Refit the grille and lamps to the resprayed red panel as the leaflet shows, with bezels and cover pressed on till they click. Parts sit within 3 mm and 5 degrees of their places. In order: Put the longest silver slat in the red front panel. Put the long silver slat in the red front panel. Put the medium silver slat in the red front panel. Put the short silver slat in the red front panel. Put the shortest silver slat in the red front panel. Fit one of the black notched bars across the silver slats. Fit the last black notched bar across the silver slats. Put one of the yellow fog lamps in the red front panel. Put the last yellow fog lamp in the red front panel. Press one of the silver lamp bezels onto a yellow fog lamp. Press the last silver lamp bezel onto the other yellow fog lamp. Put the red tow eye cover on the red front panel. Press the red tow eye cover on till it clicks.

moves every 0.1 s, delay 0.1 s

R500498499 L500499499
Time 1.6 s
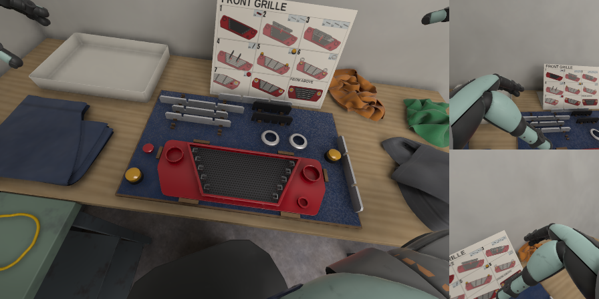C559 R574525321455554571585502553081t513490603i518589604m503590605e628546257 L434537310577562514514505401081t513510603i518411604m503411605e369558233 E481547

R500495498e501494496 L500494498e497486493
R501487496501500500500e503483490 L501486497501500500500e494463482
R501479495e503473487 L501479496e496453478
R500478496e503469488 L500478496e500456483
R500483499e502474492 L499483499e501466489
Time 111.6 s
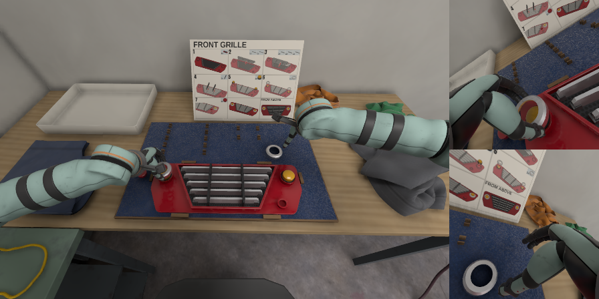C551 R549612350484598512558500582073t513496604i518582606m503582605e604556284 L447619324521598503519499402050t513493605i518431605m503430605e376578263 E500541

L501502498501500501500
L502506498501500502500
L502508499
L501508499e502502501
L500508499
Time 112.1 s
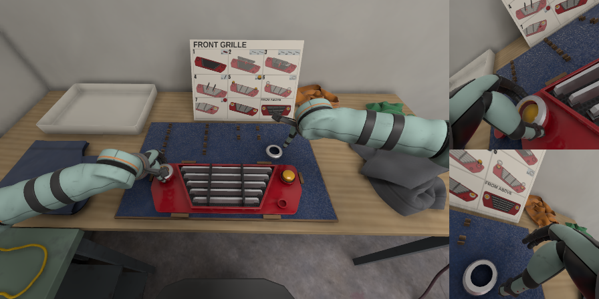C551 R549612350484598512558500582073t513496604i518582606m503582605e604556284 L448623323519598504519500402050t513493605i518431605m503430605e377580264 E500541

L499507499
L500507499
L500507499
L500508499
L500508499
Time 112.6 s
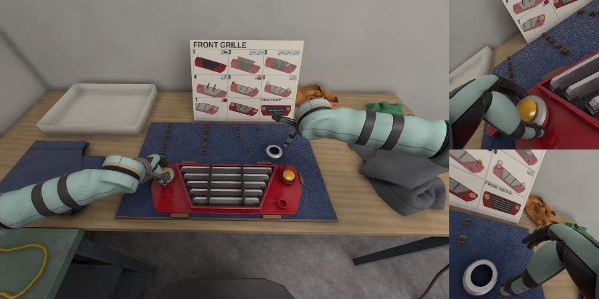C551 R549612350484598512558500582073t513496604i518582606m503582605e604556284 L448627324519598504519501402050t513493605i518431605m503430605e378582263 E500541

L500510499
L500511499
L500511498
L500508498
L500505498
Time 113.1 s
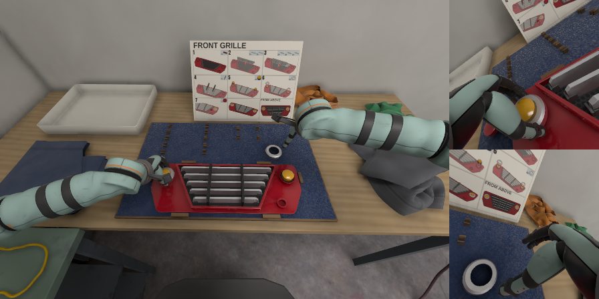C551 R549612350484598512558500582073t513496604i518582606m503582605e604556285 L448629325519598505519502402050t514493605i518431605m503431605e378583263 E500541

L500502498
L500499498
L500497498
L500497498
L500497498
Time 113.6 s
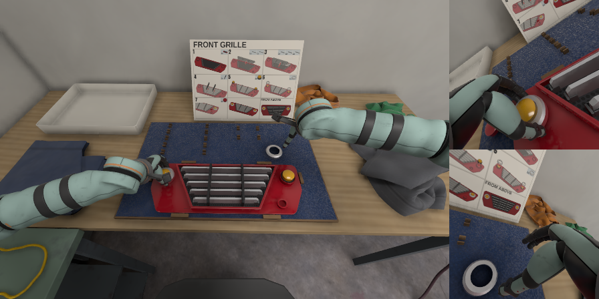C551 R549612350484598511558500582073t513496604i518582606m503582605e604556284 L448628323519598505519501402050t514493605i518431605m503431605e378583262 E500541

hold
hold
R495502499 Lt502467493i499521496m501511498
R489507499 Lt500488500i500507500m500504500
R483514499 Lt500501500i500499500m500499500
R478518499 Lt500501500i500499500m500499500
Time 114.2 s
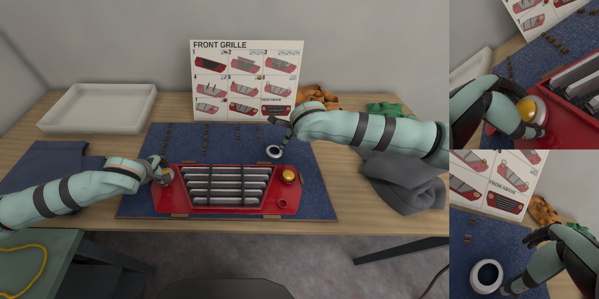C551 R546615350484598512558500582073t513496604i518582606m503582605e603557285 L448628323519598505519501402052t514495605i518431605m502430605e378583262 E500541

R483516500 Lt500501500i500498500m500498500
R490512499 L500497499t500501500i500498500m500498500
R496506498 L500492499t500505499i500495500m500495500
L500485499t500509499i500490500m501490500
L497475500500499500500t499507500m501491500
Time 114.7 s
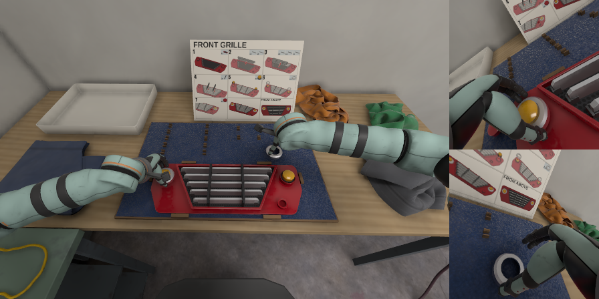C551 R539622350484598512558500582073t513496604i518582606m503582605e597563289 L448626323519598504519501402061t514499604i518426605m502425605e378582263 E500541

L490468500500497499500t499495500i500504500m501504500
L475474502500493498500t499486501i500512500m500512500
L461485504500489497500t500487500m500512500
L460500503500489496500t500496500i499501500m500501500
L467513502501491497500t501484498i499510499m500505499
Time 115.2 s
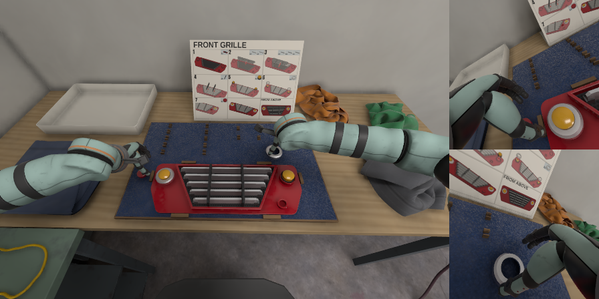C551 R539622350484598512558500582073t513496604i518582606m503582605e597563288 L435615325522597507531500405048t513492605i518431605m503431605e371571259 E500541

L480516502501494499500t500498500i500502500m500502500
L493513501t500491499i500507499m500506499
L499507499500499500500t500505500i500497500m500500501
Lm500499500
hold
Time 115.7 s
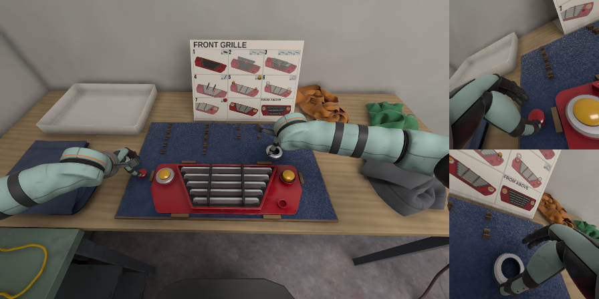C551 R539622350484598512558500582073t513496604i518582606m503582605e597563288 L428622326524597509538499407039t513486604i518435605m503434605e368572252 E500541

Lt500502500
hold
hold
R501499499
R502499499
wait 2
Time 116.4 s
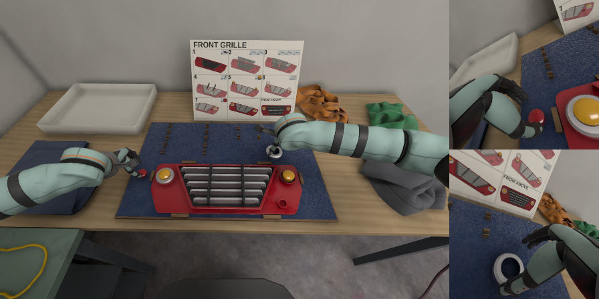C551 R540622350484598512558500582073t513496604i518582606m503582605e597563288 L428621326524597509538499407044t513489604i517433605m503432605e368572252 E500541

hold
R500503499
R500507499500499500500
R500511498
R500514498t500503500i500499500m501498500
